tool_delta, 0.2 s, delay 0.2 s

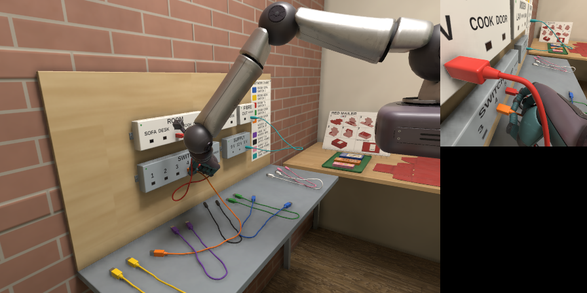R -96 297 825, -46 81 36, 62 0 78, 0, tips 17 37 105, 20 54 108, 7 44 65, -10 41 58, -21 41 52. Base. Camera 1278, -1 24 97, 100 4 0

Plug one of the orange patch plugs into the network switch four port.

R515499507500501500500t501510495i501487492m500501498r499501499l500500500 B500500500
